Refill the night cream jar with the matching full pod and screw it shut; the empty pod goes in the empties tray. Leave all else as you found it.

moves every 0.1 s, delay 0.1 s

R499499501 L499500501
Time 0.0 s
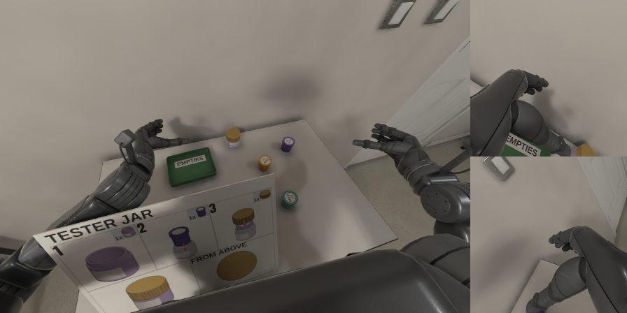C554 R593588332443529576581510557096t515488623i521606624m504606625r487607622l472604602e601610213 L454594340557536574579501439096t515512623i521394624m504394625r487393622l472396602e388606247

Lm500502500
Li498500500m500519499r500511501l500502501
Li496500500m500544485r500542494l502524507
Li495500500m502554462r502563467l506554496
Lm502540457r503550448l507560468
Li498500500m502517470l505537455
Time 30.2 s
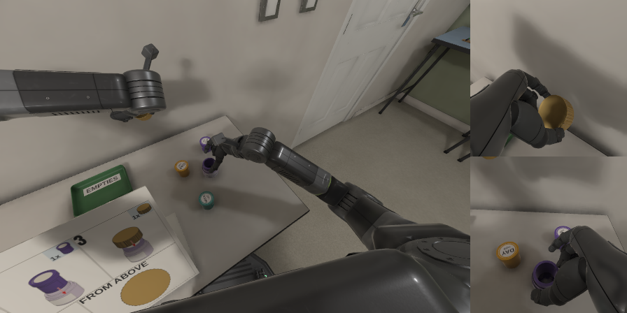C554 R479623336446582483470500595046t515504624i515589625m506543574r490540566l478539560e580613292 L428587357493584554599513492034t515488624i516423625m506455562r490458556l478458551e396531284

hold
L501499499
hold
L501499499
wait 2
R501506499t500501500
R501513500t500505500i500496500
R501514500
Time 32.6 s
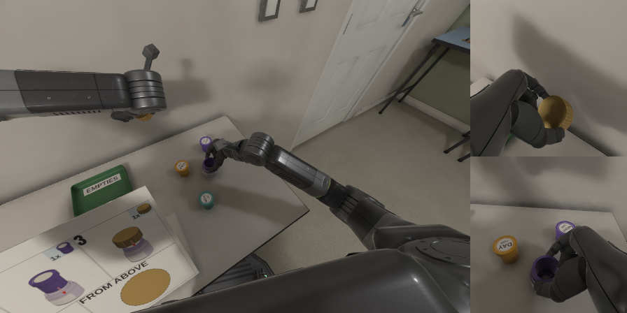C554 R479629337446582482467499595026t515517624i515574625m506544571r490541563l479539557e581614290 L428587357493584554599514492034t515488624i513423625m506455562r490458556l478458551e396531285

R501489499t501524494m500500497l501501498
R500481499500499500500m500500497r500500497l500500498
R499475498 Lt500473495i505526494
R497470496500498500500m500500497r500501497l500500498
R491471492500496500500
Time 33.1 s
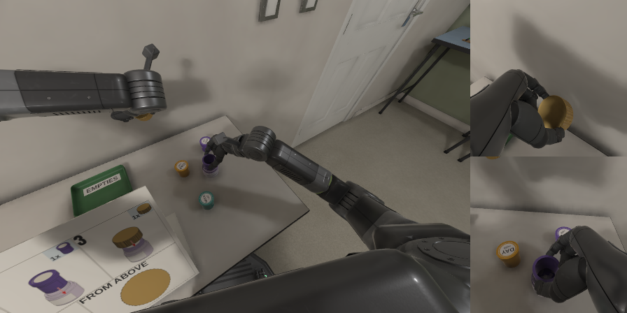C554 R479622336446582482467499594026t515518624i516574625m506544566r490541559l479540553e581612293 L428587357493584554599514492034t515488624i514423625m506455562r490458556l478458551e396531285

R473480485500492500500
R454490478500490500500t502524495m500501498r499501499l500501499
R441499479500489500500
R436504483500488500500
R435506488500488500500e446494512
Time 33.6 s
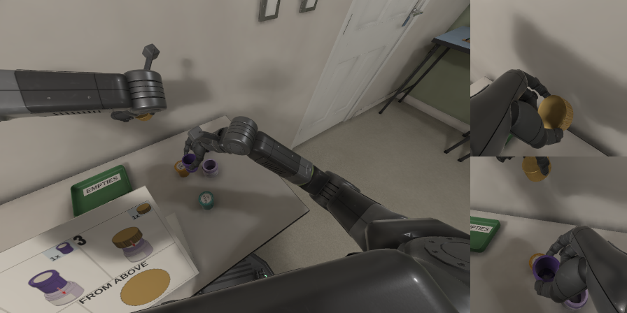C554 R461614329450582474454500589026t515518624i516574625m506545563r490542557l478541552e565611300 L428587357493584554599514492034t513488624i516423625m506455562r490458556l478458551e396531285

R435507491500490500500e446491509
R435507493500493500500e444489504
R435507494501495501500e447483504 Lt504474495
R435508494501497501500e451470510
R436509495e452460513
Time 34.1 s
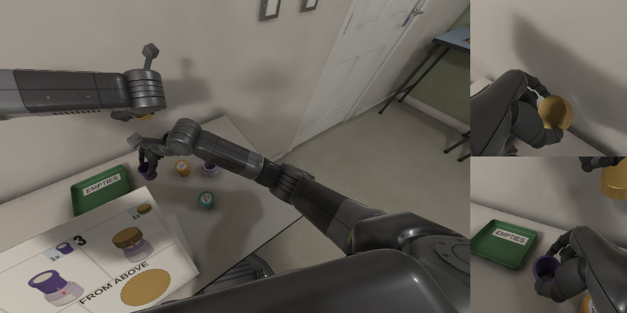C554 R427618323455582465439501579026t515518624i516574625m506545563r490542557l478541552e537605304 L428587357493584554599513492034t513488624i516423625m506455562r490458556l478458551e397531284

R440509496e451458507
R447510496e452463499
R466512497e467475495
R484514498e483488496
R496513500t503524495r500501499l500501499e493495498
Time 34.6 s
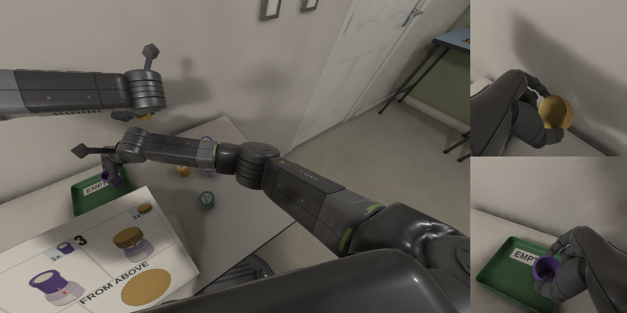C554 R398624321456583465438500579026t515518624i516574625m506545563r490542557l478541552e514586306 L428588357493584554599513492034t514488624i516423625m506455562r490458556l478458551e397531285

R501510500e497498500
R502506501500501500500e499498501
R501504500500501500500e499498501
R501502499e499498500
Lt504473495
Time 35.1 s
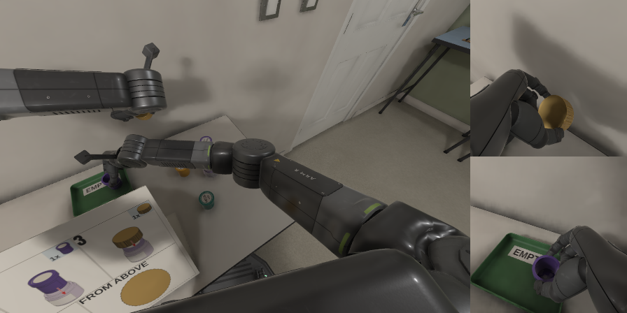C554 R397629321455583466439500579026t516518624i516574625m506545563r490543556l478542551e512584306 L428587357493584554599513492034t514488624i516423625m506455562r490458556l478458551e397530284

hold
hold
hold
hold
Rt501512498i501488498
R501499500500499500500t499500500i500499500
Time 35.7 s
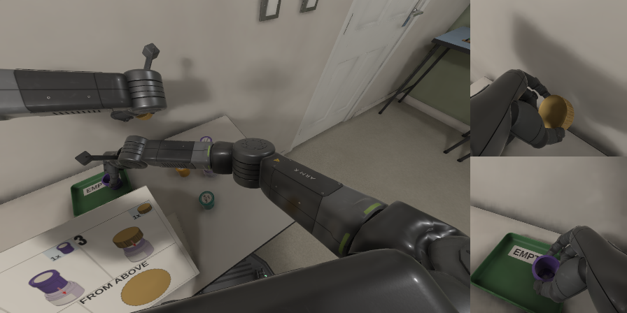C554 R397630321455582466439500579026t516518624i516574625m506545563r490543556l478542551e512584307 L428587357493584554599513492034t516488624i516423625m506455562r490458556l478458551e397531285

Rt500499500i500501500
R501499499500499500500t500499500i500501500
Rt500499500i500502500
R501498499500499500500t500498500i500502500
R501495499t500492500i500509500m500499504r500499504l500498503
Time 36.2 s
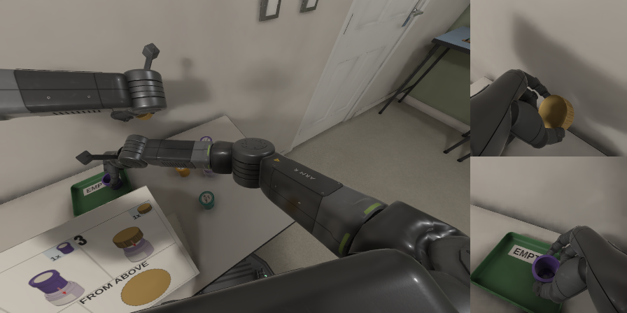C554 R397630321456583465438500579030t516515625i516576625m506545563r490543556l478542551e512584306 L428587357493584554599513492034t516488624i516423625m506455562r490458556l478458551e397531285

R501491499t500491500i500511500m500499506l500499503
R501486499t499493500m500500506r500498507l501498506
R504483501501501501500t499497500m500500506l501500503e504488508
R517486507501503501500m500500505r500501503l500500503e518488517
R533492514502505502500m500499504r500500502l500500502e534496521
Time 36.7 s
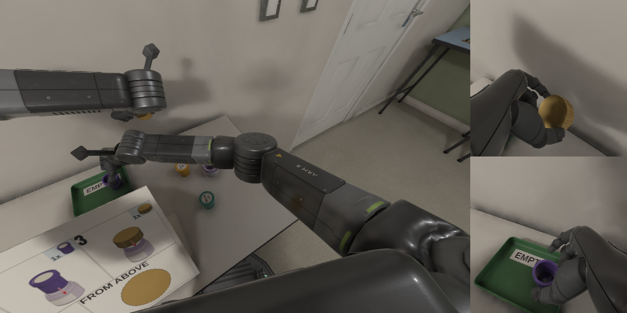C554 R397625321456583465438500578045t515506625i516587626m506544570r490541563l478540556e513582308 L428587357493584554599513492034t516488624i516423625m506455562r490458556l478458551e397531285

R548499521502508503500r500500502e548508521
R556500526503511504500e556514516
R559501529503513503500m500500501r500499501l501500501e557516511
R558499529503513503500r500499501e554514506
R557499530501514502500i499500500l500499501e551512502
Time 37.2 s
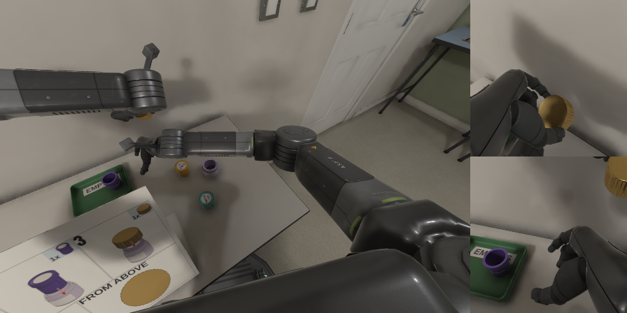C554 R423624335446581479454492589044t515506625i516588625m506543574r490540565l479540559e537585317 L428587357493584554599513491034t516488624i516423625m506455562r490458556l478458551e397530284

R557498531500514501500l500499501e548511497
R557497531498513501500e546506497
R558497532497512500500e545499498
R556498532496511500500e542493498
R554498531495509500500
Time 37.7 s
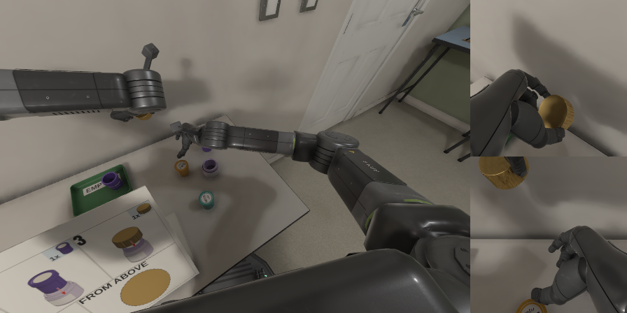C554 R453623352441580491477493597045t515506625i515588625m506543574r490540566l478539560e563589317 L428587357493584554599513491034t516488624i516423625m506455562r490458556l478458551e397531284

R546499526495507500500
R536501520497505500500
R523503513498503500500
R515504509
R507503503
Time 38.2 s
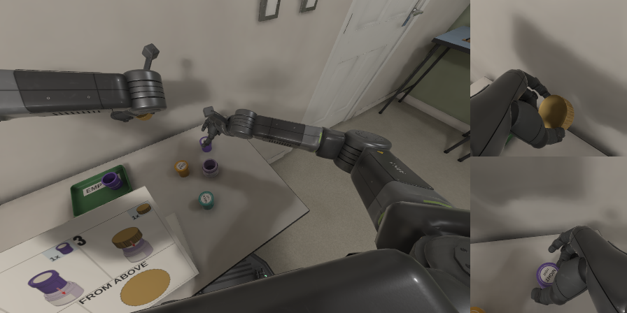C554 R472624364440579492487500599045t515506625i515588625m506543574r490540566l478539560e578586315 L428587357493584554599514492034t516488624i516423625m506455562r490458556l478458551e396531284

hold
R500499499
hold
R500500499t500501500i500498500
R498506498
R497512498t501509500i501491500m500500498r500500498l501500499
R498513498t500503500i500498500m500501500r500501500l501500500
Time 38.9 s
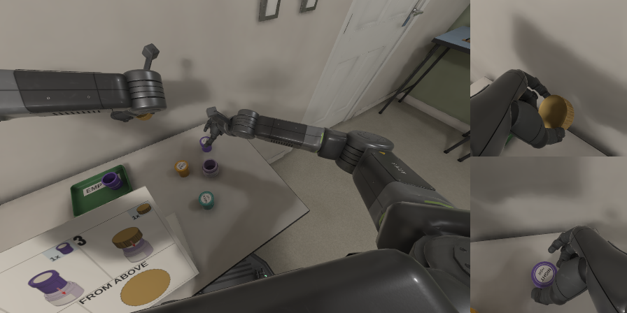C554 R473625364440579492487500599044t515506625i515587625m506543574r490540566l478539560e579586314 L428587357493584554599514492034t516488624i516423625m506455562r490458556l478458551e396531284

R500510499t500506500i501493500m500500499r500500499
R500505499t500498500i500503500m500500501r500500501
hold
hold
hold
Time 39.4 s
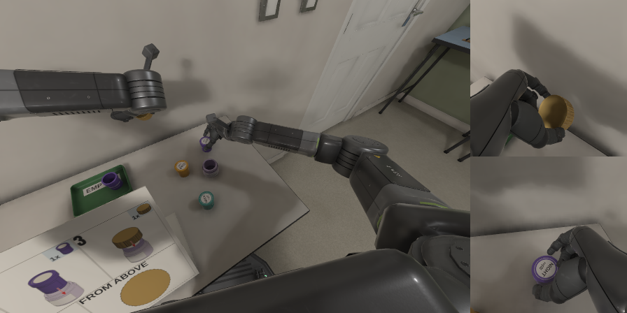C554 R472631364440579492487500599038t515510625i515583626m506544574r490540566l479539559e578589313 L428587357493584554599514492034t516488624i516423625m506455562r490458556l478458551e396531284

Rt500502500i500498500
R501499499t500504500i500496500
R501499499500499500500i500496500e501495503
Rt500504500i500495500
R501498500500499500500i500495500
R500499500500499500500t500503500i500495500
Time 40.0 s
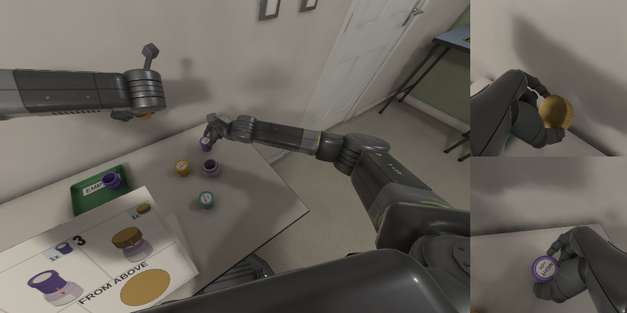C554 R473630364440579492486500599032t515514625i515579626m506544574r490540566l479539560e579587314 L428587357493584554599514492034t516488624i516423625m506455562r490458556l478458551e397531284

R500499500500498500500t500504500i500495500
R500498499t500499500i500494500
R501494499t500504499i500495499
R501489498500501500500t500513498i501488498m500500497r500501498l500500498
R501483494500504500500t501524495i502481495r500500497l500500497
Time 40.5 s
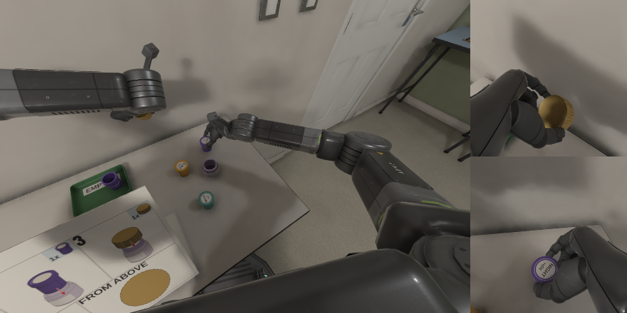C554 R473629364440580490484500599029t515515624i515574625m506544574r490540566l479539559e579586314 L428587357493584554599513492034t516488624i516423625m506455562r490458556l478458551e396530284

R503480486500507500500t502524495i503479494m500500497r500500497
R506477470500511499500t503525495i503476494m500500497r500500497l501500497
R509476456500516499500m500500497r500500497
R510478449500518500500m500500497r500500497l501501498e501511493
R510483451500517500500m500500497r500500497l500500498e496511495
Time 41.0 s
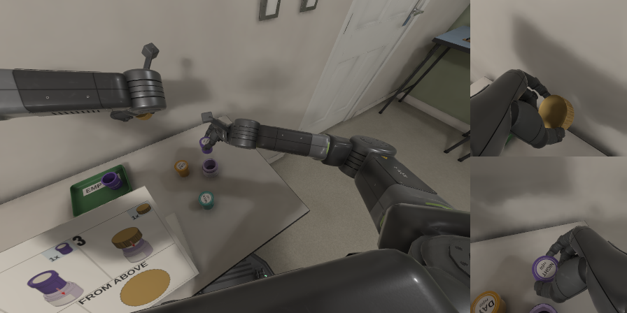C554 R476619351440580502504500600026t515517624i515573625m506544569r490540561l479539555e582588312 L428587357493584554599513492034t516488624i516423625m506455562r490458556l478458551e396530284

R508490462500512500500e494510497
R506497473500508500500m500500497r500501497l500500498e494509497
R503503484500505500500
R501505492500503500500
R500504496m500501498r499501499l500501499
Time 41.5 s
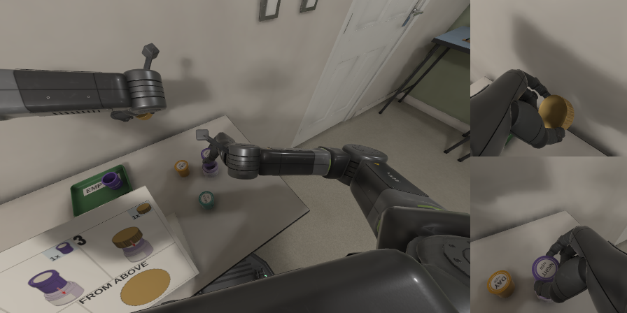C554 R479616337441579513521500598026t515517624i515573625m506544565r490541557l479540552e580593310 L428587357493584554599513492034t516488624i516423625m506455562r490458556l478458551e397531284

R500501498
hold
Rr500501499l500501499
hold
R500501499
R500503499
R500505499
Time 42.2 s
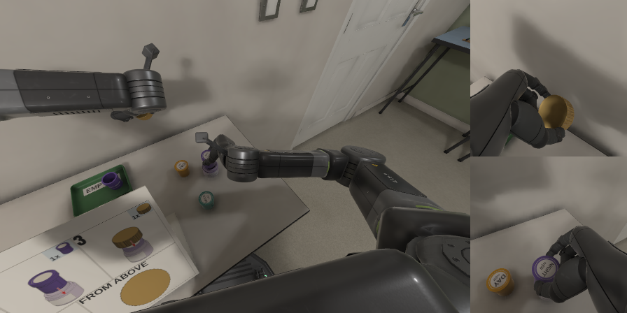C554 R479617336441579513522500598027t515517624i515573625m506545563r490542556l478541551e579595310 L428587357493584554599513492034t516488624i516423625m506455562r490458556l478458551e397531284

R500506499
R501508499
R501510499
R500513499
R500514499
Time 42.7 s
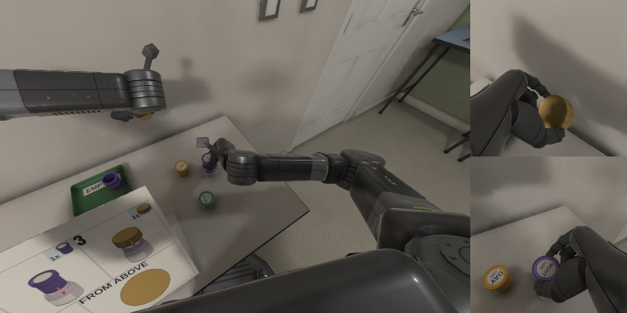C554 R479622336441580513522500598027t515517624i515573625m506545563r490542556l478541551e580597308 L428587357493584554599513492034t516488624i516423625m506455562r490458556l478458551e397531284

R500512499e501503498
R501510499e501501499
R501507500
R500504499
R500501499
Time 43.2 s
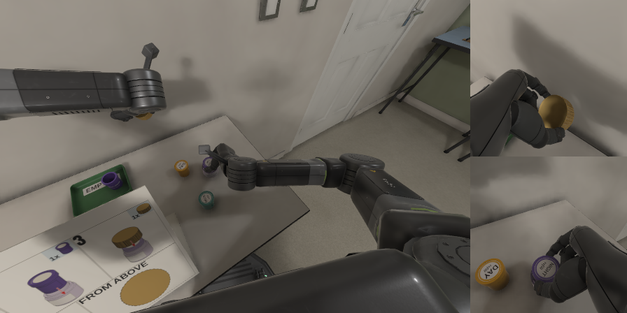C554 R479628336441579513522500598027t515517624i515573625m506545563r490542556l478541551e581598307 L428587357493584554599513492034t516488624i516423625m506455562r490458556l478458551e397531284

hold
hold
Rt501512498i502488498
R500500499500499500500t499500500i500499500 L501499499500499500500
Rt500499500i500501500
R501499500500499500500t500499500i499501500 L502500498500499500500
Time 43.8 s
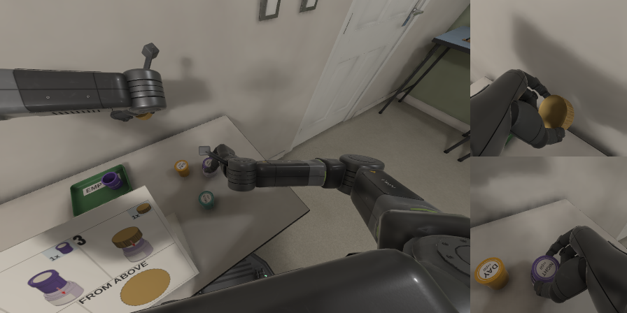C554 R479629336441579513522500598028t515516624i516574626m506545563r490542556l478541551e581598306 L428587357493584554599513492034t516488624i516423625m506455562r490458556l478458551e397531285

R501499500500499500500t500498500i500502500 L509503493
R500499499500499500500t500498500i500502500 L518508488501500499500
R500499499500498500500t500492500i500509500m500499504r500500503l500500502 L529516482501500495500e508506508
Rt500489500i500513500m500498507r500499504l500499503 L535524477501500489500
R502499499501500503500t500492500m500498507r500498507l501498506 L539531475500501482500e496532505
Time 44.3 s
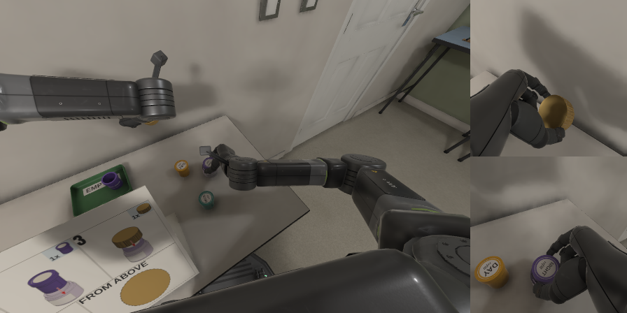C554 R479629336441580512519500598034t515512624i515579626m506544564r490542557l478541551e582598306 L435591353495584554599510493034t516488624i516423625m506455562r490458556l478458551e399532287

R503499498502501507500m500500506l500499504 L541534476499502478500e490562502
R505504497503502515500m500501504r500500504l500500503 L544534478491501482500e502561507
R507510497504502522500m500501503r500500502l500500502 L548533481481502491500
R507516497504501521500r500500502 L555528485472505504500
R505515498504501516500r500500502l501500501 L557520489468507514500e575495533
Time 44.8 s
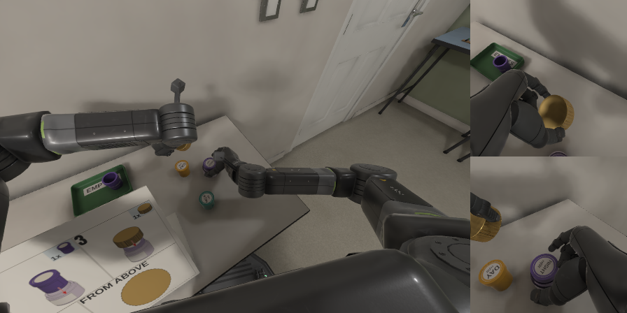C554 R481630336427566516521500598047t515504624i515589626m506543573r490541564l478540557e590602299 L459609341520588543598481493034t516488624i516423625m506455562r490458556l478458551e404555292

R502512498502501510500l501500501 L547515493473506516500e573484526
R501509498501502504500r500500501 L531512496482504512500e557486515
R499505499l500499501 L514511497489503507500e532495506
L505508498494502504500
L500505499
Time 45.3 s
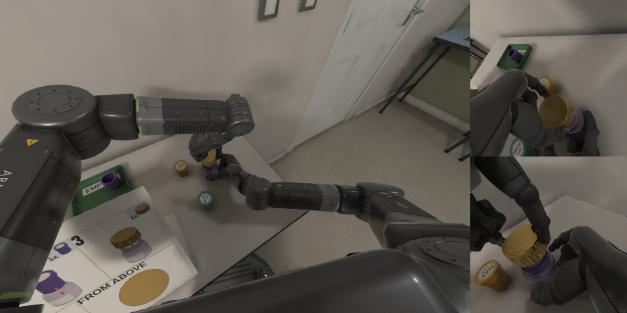C554 R480636335418553520523500597047t515504624i515589626m506544574r490540566l479539559e591608291 L478618336501600502599499488034t516488624i516423625m506455562r490458556l478458551e433551303

L500502499
hold
hold
hold
hold
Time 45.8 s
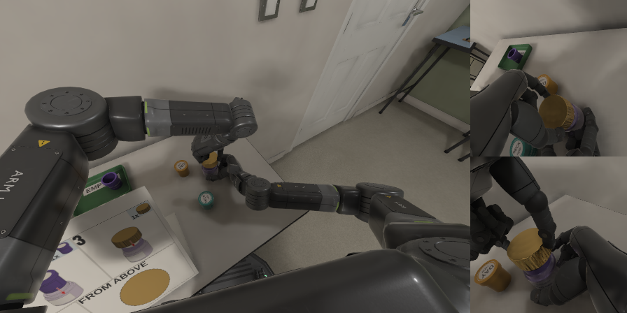C554 R481636336418553520523500597047t515504624i515589626m506544574r490540566l478539559e591608291 L478620336500600500599500487034t516488624i516423625m506455562r490458556l478458551e435553303

L498498499
R498498498 L498498499
hold
hold
hold
R500499500500499500500t500503500i500497500 L498501498
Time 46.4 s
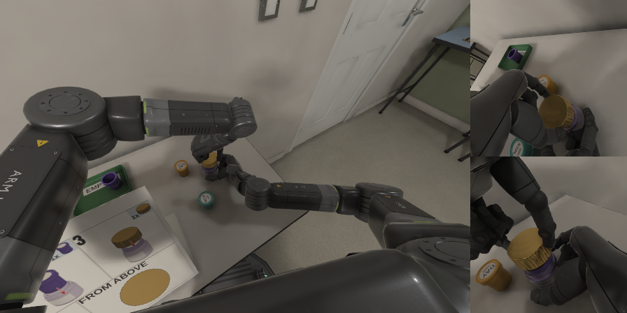C554 R480636335418553520523500597047t515504624i515589626m506544574r490540566l478539559e591608291 L478620336500600500599500487034t516488624i516423625m506455562r490458556l478458551e435552303

R500499501t500504500 L497504497e500496500
R500499500500499500500t500511500i500490500m500500498r500500498l501501498 L497506497
R500499499500499500500t499500500i500501500m500500501r500500499l501500500 L499507498
Rt500508500i500493500m500500499r500500499l500500499 L499509498
Rt500497500i500503500m500500501r500500501l500500501 L499508499e500510500
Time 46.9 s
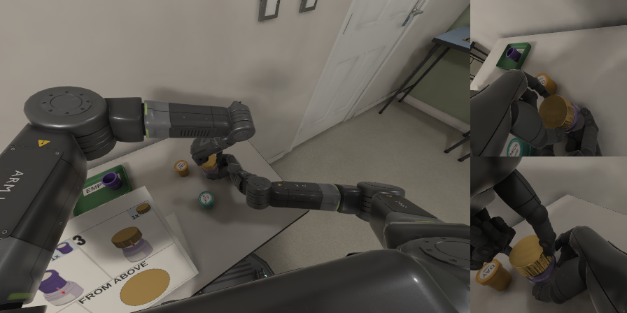C554 R481636336417553518521500598039t515510625i515584626m506543574r490540565l479539559e592607291 L478624335500600500599500487034t516488624i516423625m506455562r490458556l478458551e435552303

L499506499e500510500
Rt500495500 L499504499
R499499499t500498500
L499500499t501473495i502527493
hold
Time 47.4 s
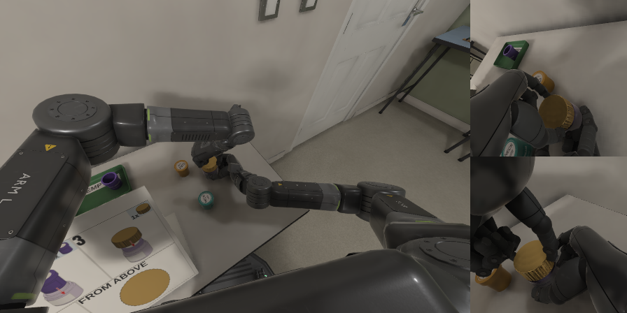C554 R481636336417553518521500598042t515507625i515586626m506544574r490540566l479539559e592607291 L477626335500600500599500487034t516488624i516423625m506455562r490458556l478458551e435556303

hold
R499499499500499500500t500504500i500497500 Lt502468493i503532491
R498499499 L499499498500501500500t502466493i503533490
hold
R499499499501499500500t500499500i500497500 L500500499500502500500
R500499499501498500500i500497500 L500500499
Ri500496500 L500499499500503500500
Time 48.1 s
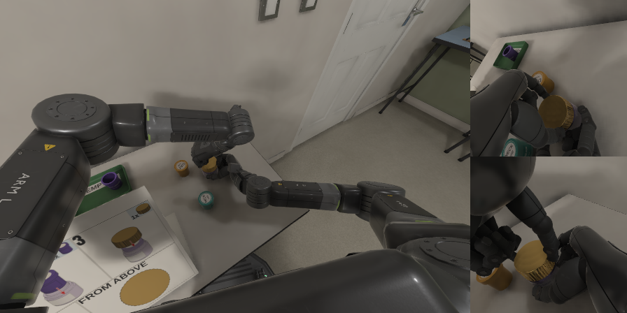C554 R480636336417553517520500598038t515510625i515583626m506544574r490540566l479539559e592607291 L477626335500600500599500486034t516488624i514423625m506455562r490458556l478458551e434555303

R499499500500499500500t500499500i500495500 L499499499500509500500
Ri500495500 L499500499500518500500
R499499499500499500500t500505500i500494499 L499500499500531500500t500466492
Rt501519498i502483496m500500498r500500498l500500498 L498500500500541500500e477483496
Rt502531495i504472492m500500497r500500497 L498500500500549499500
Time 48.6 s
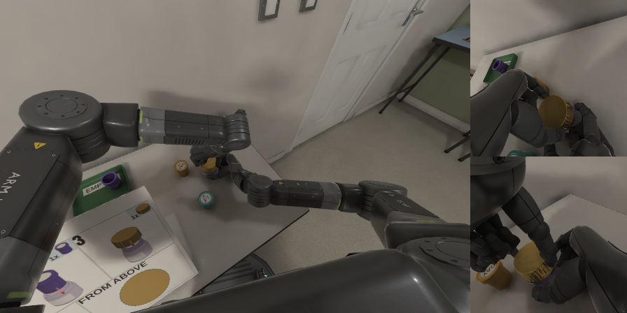C554 R480636336416553516518500598037t515509625i515578626m506544574r490540566l479539559e593606292 L477626336500600500592500460034t516488624i514423625m506455562r490458556l478458551e430553302

Rt502533493i504469491m500500497r500500497l501500497 L499500500500555500500e465480490
R499498499t502535492i504467490m500500497r500500497 L499500500500559500500
Rt502534492m500500497r500500497l501501498 L499500500500559500500e457484482
Rm500500497r500500497l500500498 L499500500500558499500e460486480
Rm500500497r500500497l500500498 L500500500500558499500
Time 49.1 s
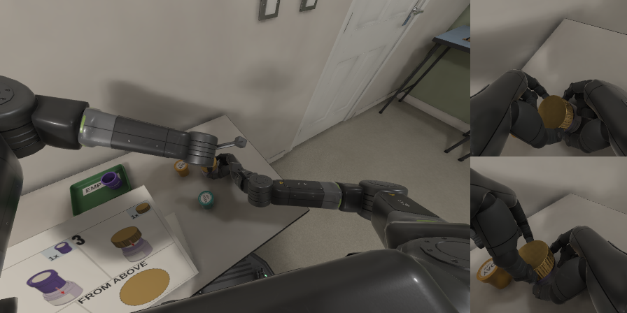C554 R480636336416553515518500598033t516512625i516576625m506544569r490540562l479540556e593606292 L478626336499600500517500402034t515488624i514423625m506455562r490458556l478458551e412543297

L500501499500555499500e477480484
Ri503466489m500500497r500501497l500501498 L500501499500550499500
L500500499500539499500
L500500500500524499500
Ri505467490m500501498r499501499l500501499 L500500501500512500500
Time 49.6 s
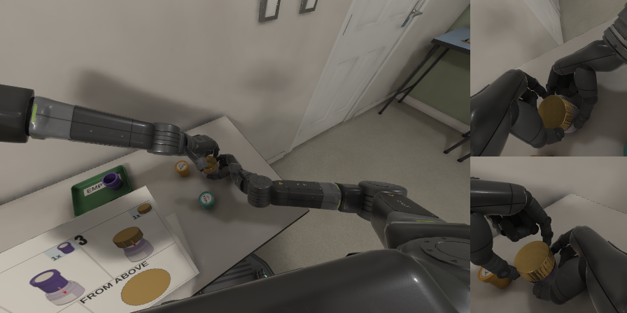C554 R480637336416553515518500598033t515512624i514576625m506544565r490541558l479540552e593606292 L478627336500600500432500427034t515488624i514423625m506455562r490458556l478458551e405532291

L499500501500509500500
L499500501500508500500e512490502
Rr500501499l500501499 L499500501500508500500e496506500
L499500500500508500500e484517498
L499500500500508500500t500466492
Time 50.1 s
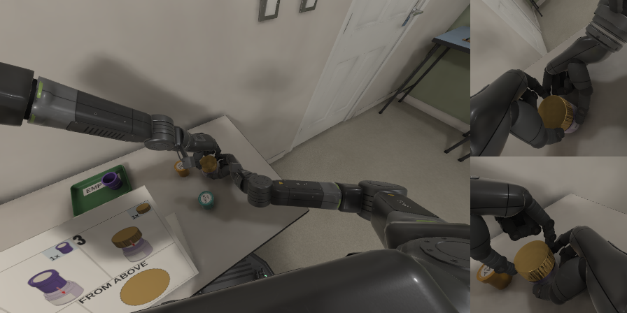C554 R480636336416553515518500598033t515512624i516577625m506545563r490542557l478542551e593606292 L478626336500600500419500441034t515488624i514423625m506455562r490458556l478458551e410525291

L500500499500509500500
L500500499500509500500
L500500499500509500500
L500500500499509500500
L499500500499509500500e489525497
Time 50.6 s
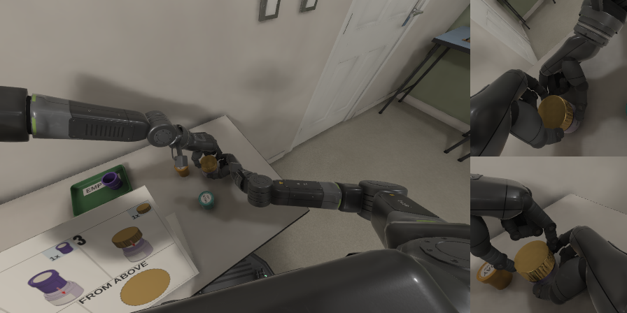C554 R480636336417553515518500598033t515512624i516577625m506545563r490542556l478542551e593606292 L478626336500600501411500455034t514488624i514423625m506455562r490458556l478458551e402537290

L500500500500511500500e490529497
L500500499500522500500e491546497
L500500499500534500500e499560499
L499500499500542500500
L500500499500549500500
